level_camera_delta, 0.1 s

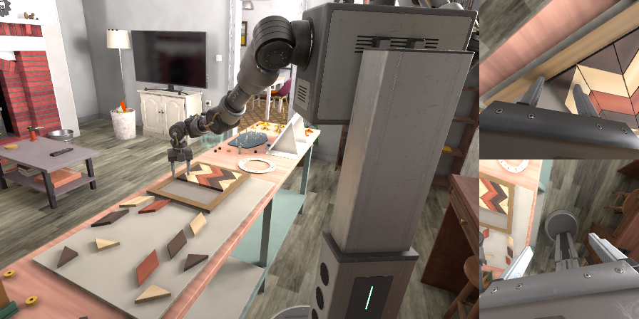R 351 71 1049, 0 100 0, 100 0 9, 110. L -256 571 1205, 0 100 0, 95 0 32, 57. Base. Camera 621, 1 38 93, 100 -4 0

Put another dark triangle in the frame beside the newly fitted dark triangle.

R500500500 L498489495500500500500 B500500500
